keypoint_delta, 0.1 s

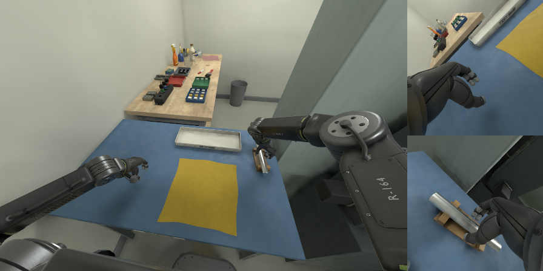R 299 558 424, -14 99 1, 99 14 -9, 40, tips 13 13 105, 20 66 105, 5 66 105, -8 34 56, -18 33 50. L -267 529 306, 0 100 0, -16 0 -99, 34, tips 13 -16 105, 20 -63 105, 5 -63 105, -8 -33 55, -18 -33 50. Base. Camera 605, 0 70 71, 100 0 0

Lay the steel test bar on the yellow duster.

R500519500511501500489498501t500506500i500495500m500495500r500500499l501500499 L500500500501500504499500495t500500500i500500500m500500500r500500500l500500500 B500500500
